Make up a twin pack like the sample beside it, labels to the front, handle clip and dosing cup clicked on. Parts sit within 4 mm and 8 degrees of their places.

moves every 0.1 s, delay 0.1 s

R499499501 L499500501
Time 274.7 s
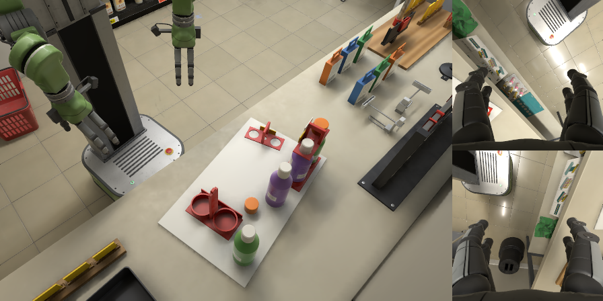C556 R414669380508600502583494445126t518426647i518574647m482574647r482426647e367632439 L472668447494600493492507599126t518574647i518426647m482426647r482574647e432625513

R504499497
R511500491e508497489
R519500484e513496482
R525499478e519497476
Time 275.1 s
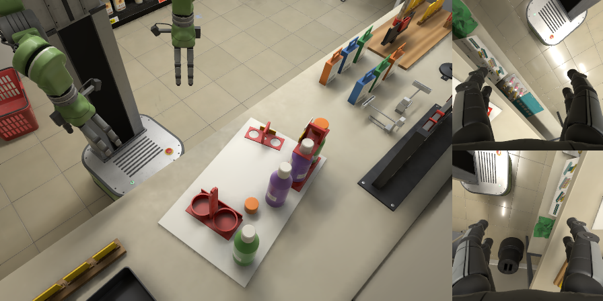C556 R417669377508600502583495445126t518426647i518574647m482574647r482426647e369631436 L471668448494600493492507599126t518574647i518426647m482426647r482574647e432625513

R524499479e519498476
R519499484 L500499500
R511499491
hold
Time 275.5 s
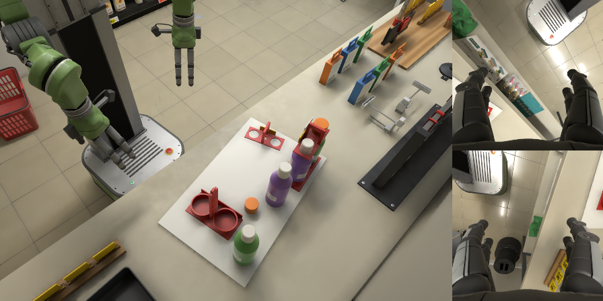C556 R426669368508600502583495445126t518426647i518574647m482574647r482426647e377630426 L472669447494600493492506599126t518574647i518426647m482426647r482574647e432625513

hold
hold
hold
hold
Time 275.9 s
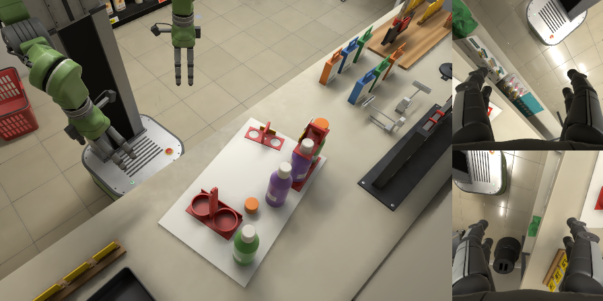C556 R426669368508600502583494445126t518426647i518574647m482574647r482426647e377630426 L471668448494600493492507599126t518574647i518426647m482426647r482574647e432625513

hold
L501500501500500499500
L505500502500500497500
L511501504501500494500
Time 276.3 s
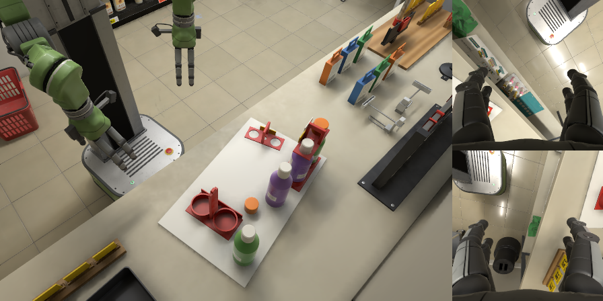C556 R427669368508600502583494445126t518426647i518574647m482574647r482426647e377630426 L472669447495600493492506599126t518574647i518426647m482426647r482574647e432625513

L517501504502500491500
L524500504503500489500
L530499505503501486500e501500498
L535497506504501483500e500500500
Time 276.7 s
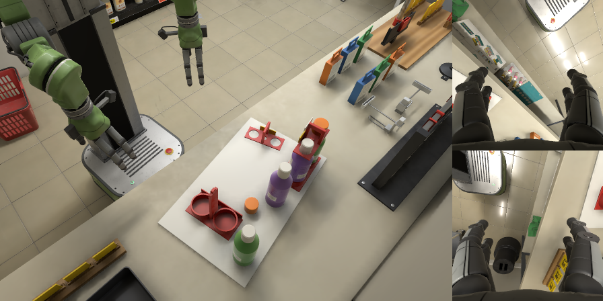C556 R427669368508600502583494445126t518426647i518574647m482574647r482426647e377630426 L482669449509600496493504600126t518574647i518426647m482426647r482574647e433626512

L539494507504501480500e500501499
L544489507505502477500e501502499
L548483506506503474500e501502498
L550477505506504472500e501501498
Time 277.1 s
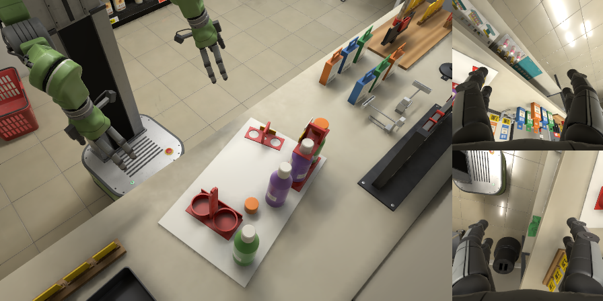C556 R427669368508600502583494445126t518426647i518574647m482574647r482426647e377630426 L501666451538592502496499600126t518574647i518426647m482426647r482574647e433626512

L551470503507505470500e501501498
L549462500507506469500e501502498
L546455496508508467500e501502498
L542448492509510465500e501502498
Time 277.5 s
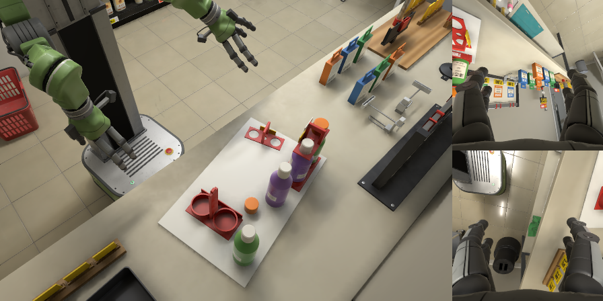C556 R427669368508600502583494445126t518426647i518574647m482574647r482426647e377630426 L524651452574567505502490599126t518574647i518426647m482426647r482574647e434626510

L535441486510512465500e502502497
L527437479512513464500e502502496
L517436471513515464500e502502496
L506437463514518465500e502503497
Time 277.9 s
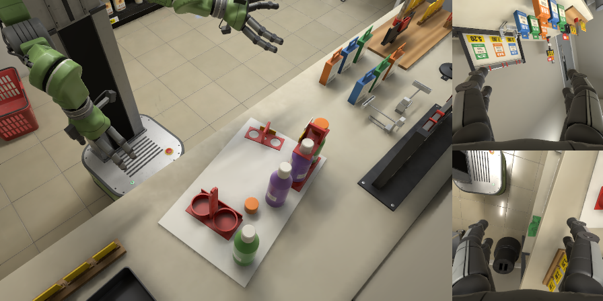C556 R427668368508600502583494445126t518426647i518574647m482574647r482426647e377630426 L539624444598521497509470595126t518574647i518426647m482426647r482574647e435626509

L495441456517520466500e502503497
Re500499500 L484448449519521467500e502504496
L475457444521523468500e503503496
Re500498500 L467469442523523470500e503504496
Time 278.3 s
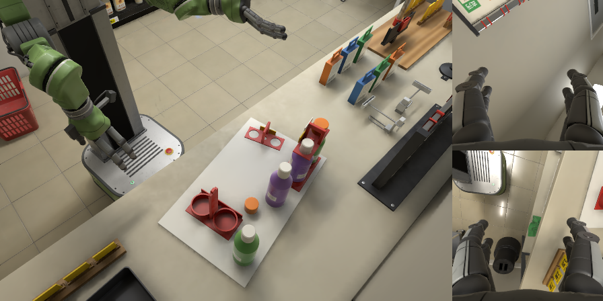C556 R427669368508600502583494445126t518426647i518574647m482574647r482426647e377630426 L536599423592478468514442580126t518574647i518426647m482426647r482574647e436627507

Re500498500 L461480441525523471500e504505495
L457491443527523473500
L457500447528522474500
L459508454529519475500
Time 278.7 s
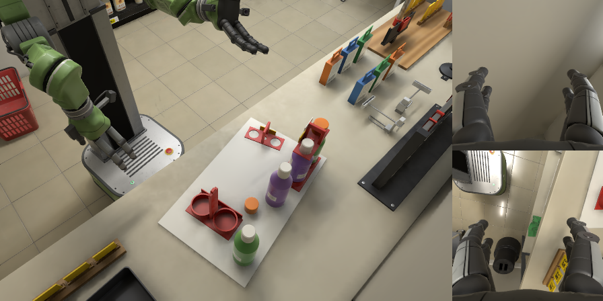C556 R427669368508600502583494445126t518426647i518574647m482574647r482426647e377629426 L518592396562465430504412548126t518574647i518426647m482426647r482574647e438628504

L463516461531517476500
L468521469531515477500
L475525478531512477500
L483528486531510478500
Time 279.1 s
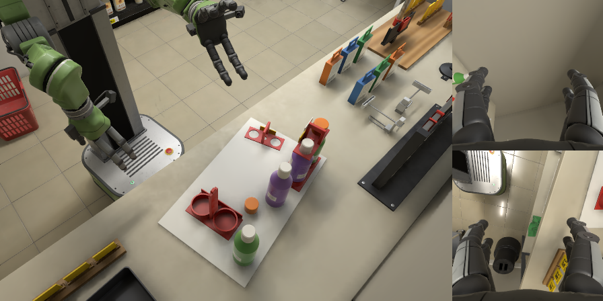C556 R427669368508600502583494445126t518426647i518574647m482574647r482426647e377629426 L502602379532489406472404502126t518574647i518426647m482426647r482574647e440625501

L491531494531507480500
R500499501 L500530501530505481500
L507530508529503483500
L512528513528500484500
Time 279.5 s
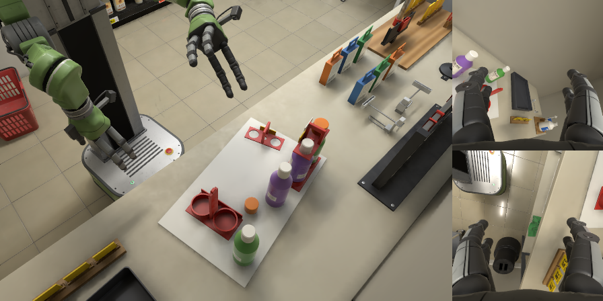C556 R427668368508600502583494445126t518426647i518574647m482574647r482426647e377629426 L500615377525519405448420470126t518574647i518426647m482426647r482574647e442620499

L515525518527498486500
L517521522526497488500
L519518526524497489500
L519514527522496490500
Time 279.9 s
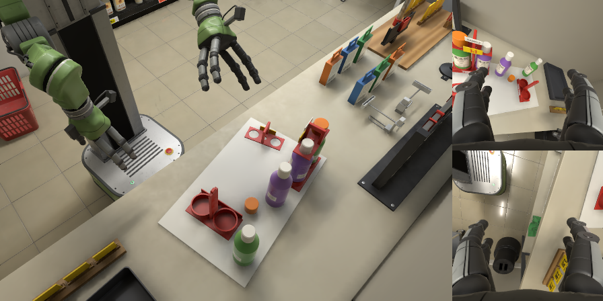C556 R427668368508600502583494445126t518426647i518574647m482574647r482426647e377629426 L508626386535548420435451442126t518574647i518426647m482426647r482574647e443615498

L519510527521495491500
L518506527519494492500
L516504526516495493500
L513502524514495495500
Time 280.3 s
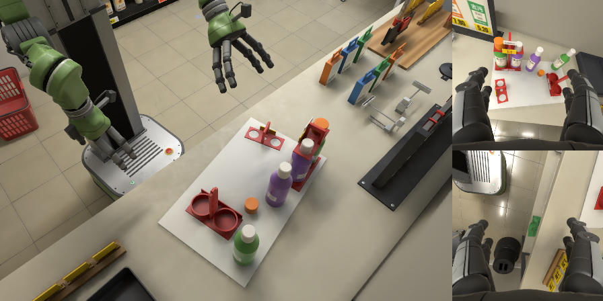C556 R427668368508600502583494445126t518426647i518574647m482574647r482426647e377629426 L517631398548564440435480427126t518574647i518426647m482426647r482574647e444614496

L511500521512495496500
L509500518509496496500
L506500515507497497500
L504499511505498498500
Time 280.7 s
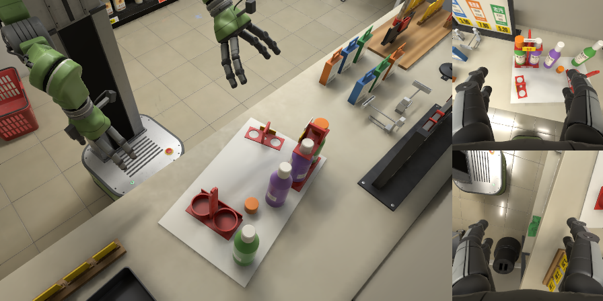C556 R427668368508600502583494445126t518426647i518574647m482574647r482426647e377629426 L522632407555569453439496421126t518574647i518426647m482426647r482574647e445613496

L502499506503498499500
hold
hold
hold
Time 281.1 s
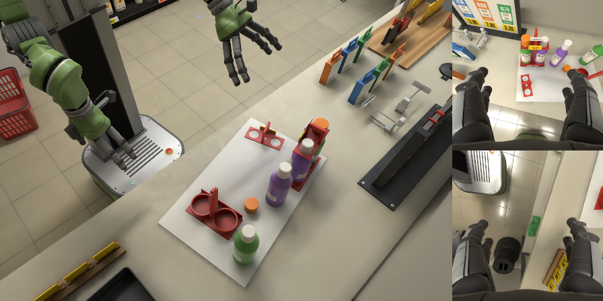C556 R427668368508600502583494445126t518426647i518574647m482574647r482426647e377629426 L523632409557570457440500420126t518574647i518426647m482426647r482574647e445613495

hold
hold
L498498502
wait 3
B503498500
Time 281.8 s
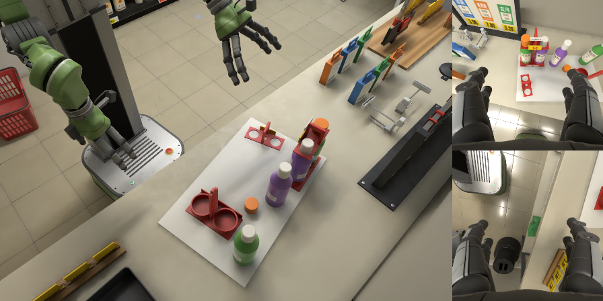C556 R427668368508600502583494445126t518426647i518574647m482574647r482426647e377629426 L523632409557570457440500420126t518574647i518426647m482426647r482574647e445613496

B510491500
B520481500
B530472499
B538465499
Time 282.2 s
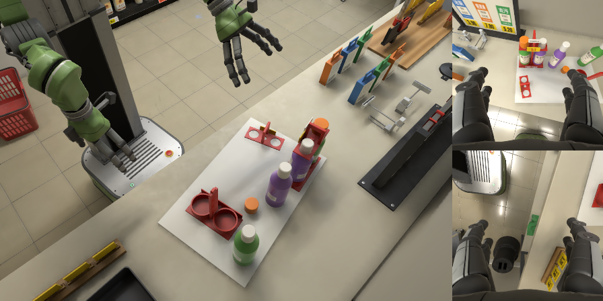C556 R427667365508600501583494445126t518426647i518574647m482574647r482426647e378629420 L523631406557570457440499420126t518574647i518426647m482426647r482574647e445613490

B542461499
B544459500
B543460500
B538465499
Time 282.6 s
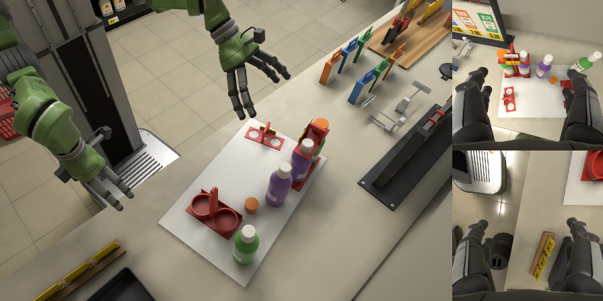C556 R430669338508600502583494445126t518426647i518574647m482574647r482426647e380629396 L526632378557570457440500420126t518574647i518426647m482426647r482574647e448613465

B531471499
B523479500
B513488500
hold
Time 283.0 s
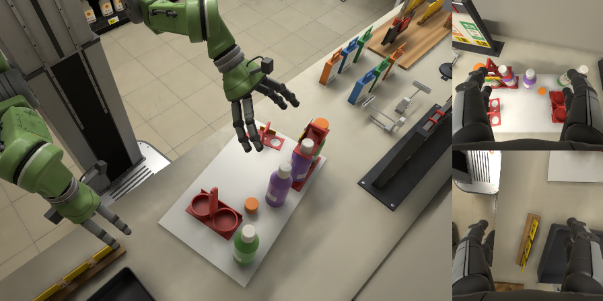C556 R431669318508600502583494445126t518426647i518574647m482574647r482426647e382629377 L528632358557570458440500420126t518574647i518426647m482426647r482574647e450613446

hold
hold
hold
hold
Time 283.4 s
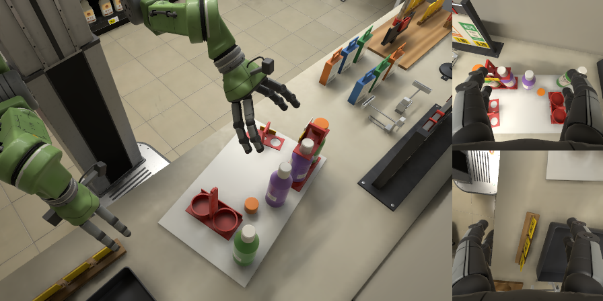C556 R431668318508600502583494445126t518426647i518574647m482574647r482426647e382629376 L528631359557570457440500420126t518574647i518426647m482426647r482574647e450613445

hold
hold
hold
hold
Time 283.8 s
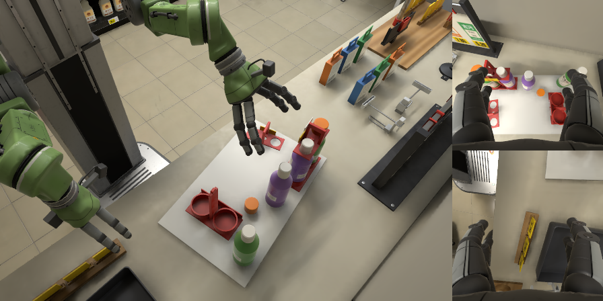C556 R432669317508600502583494445126t518426647i518574647m482574647r482426647e382629375 L528632357557570457440500420126t518574647i518426647m482426647r482574647e450613445

hold
L502508498t500495500i500505500m500505500r500495500e503505496
L505518492t500489500i500511500m500511500r500489500
L508528487t500488500i500512500m500512500r500488500
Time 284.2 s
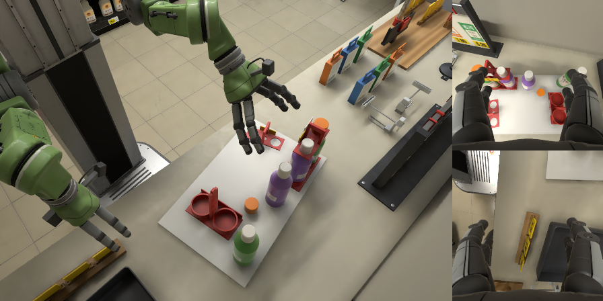C556 R431668318508600502583494445126t518426647i518574647m482574647r482426647e382630375 L528633358557570457440500420126t518573647i518427647m482427647r482573647e450614444

L510532485t500490500i500511500m500511500r500489500
L508528489t500493500i500511500m500511500r500489500
L505519494t500495500i500511500m500511500r500489500
L501509498t500495500i500511500m500511500r500489500
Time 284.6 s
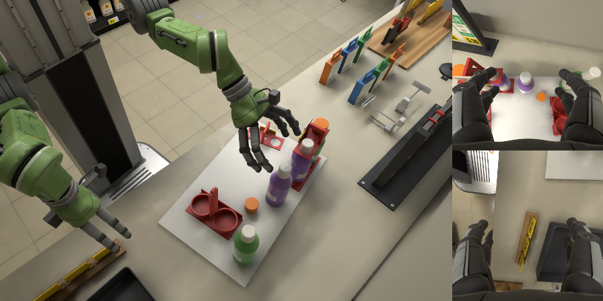C556 R432669317508600502583494445126t518426647i518574647m482574647r482426647e382630375 L532646351557570458440500420101t518559647i518442647m482442647r482558647e453617440

L500502501t500494500i500511500m500511500r500489500
Lt500493500i500511500m500511500r500489500
Lt500492500i500504500m500504500r500496500
Lt500491500i500505500m500505500r500495500
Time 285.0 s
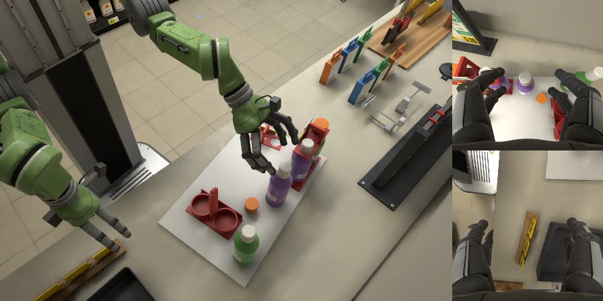C556 R431668318508600502583494445126t518426647i518574647m482574647r482426647e382630375 L533648351557570457440500420080t518552647i518455647m482455647r482545647e453618440

Lt500491500
Lt500498500i500509499m500509499r500491499
L499500501t500482497i500531493m500531493r500469493
Lt500499500i500502500m500502500r500498500
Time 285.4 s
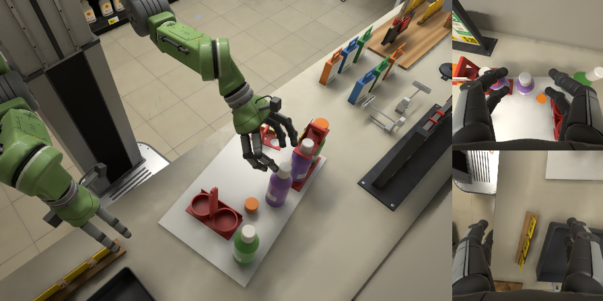C556 R432669317508600502583494445126t518426647i518574647m482574647r482426647e382630375 L533648351557570457440500420066t518542647i518461647m482461647r482539647e453618440

Lt500501500i500492501m500492501r500508501
L500499501t500507501
hold
hold
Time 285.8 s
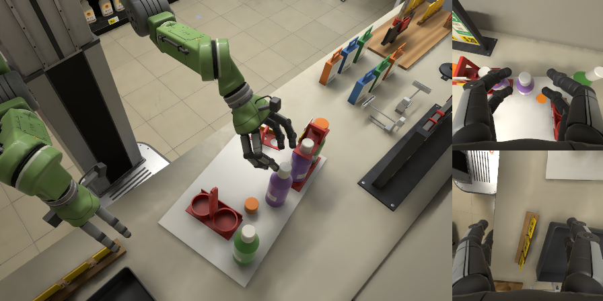C556 R432668318508600502583494445126t518426647i518574647m482574647r482426647e382630375 L533648351557570457440500420060t518540647i518463647m482463647r482537647e453618440

L506503499t500495500i500505500m500505500r500495500
L513508496i500505500m500505500r500495500
L515513495t500495500i500505500m500505500r500495500
L514516495t500495500i500505500m500505500r500495500
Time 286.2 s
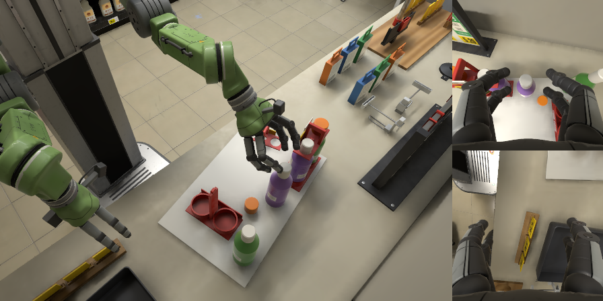C556 R431668318508600502583494445126t518426647i518574647m482574647r482426647e382630375 L536650350557570457440500420057t518537647i518464647m482464647r482536647e455618438

L510517496t500494499i500508499m500508499r500492499
L505514497t500481495i500526493m500526493r500474493
L501507499t500496499i500506499m500506499r500494499
Lt500504501i500494501m500494501r500506501
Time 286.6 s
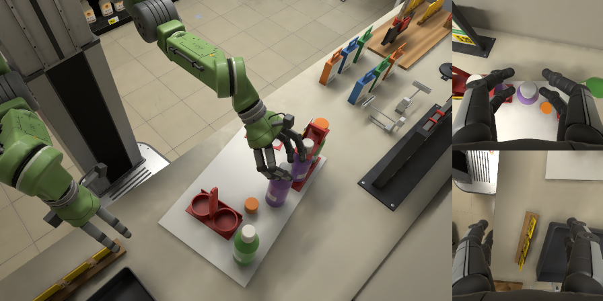C556 R432669317508600502583494445126t518426647i518574647m482574647r482426647e382630375 L541658347557570457440500420037t518527646i518475645m482475645r482525645e458620436

Lm500488503r500512503
Lm500492502
L500500501m500511500r500489500
Lm500521496r500479496
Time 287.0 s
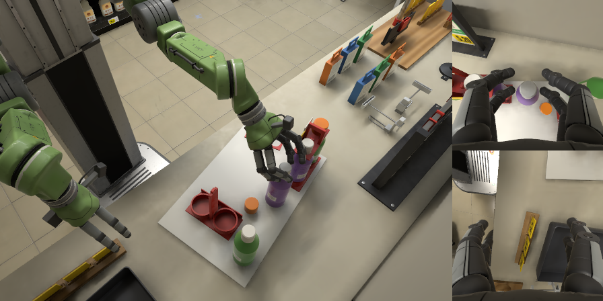C556 R431668318508600502583494445126t518426647i518574647m482574647r482426647e382630375 L540658347557570457440500420045t518531646i518470646m482469647r482532647e458620435

Lm500523493r500476493
Lm500523491r500477491
Lm500522490r500477490
Lm500522490
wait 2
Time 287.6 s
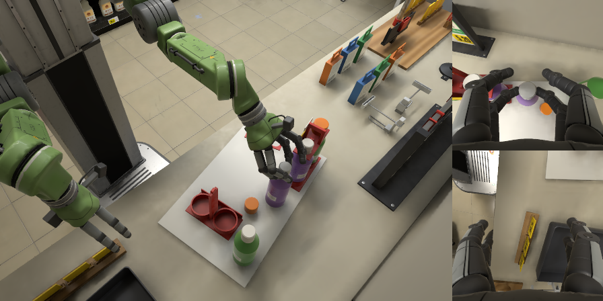C556 R432668317508600502583494445126t518426647i518574647m482574647r482426647e382630375 L541658347557570457440500420046t518531646i518469646m482481645r482520646e458620435

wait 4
L499498502
L499497502
hold
L499498501
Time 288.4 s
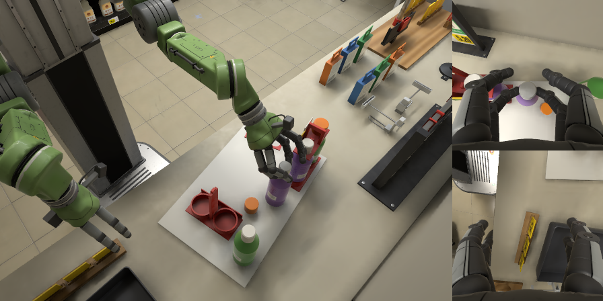C556 R432668317508600502583494445126t518426647i518574647m482574647r482426647e382630375 L541658347557570457440500420046t518531646i518469646m482481645r482520646e458620436

hold
L499497501
L497489503500501500500
L493480505500502500500
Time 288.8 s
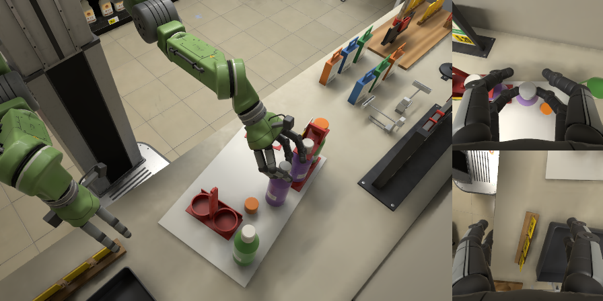C556 R432669317508600502583494445126t518426647i518574647m482574647r482426647e382630375 L540657347557570457440500420046t518531646i518469646m482481645r482520646e458620436

L484474508500505500500
L473473511500507500500e487499515
Re501499499 L463477513500509500500e483507519
L456483513500511500500
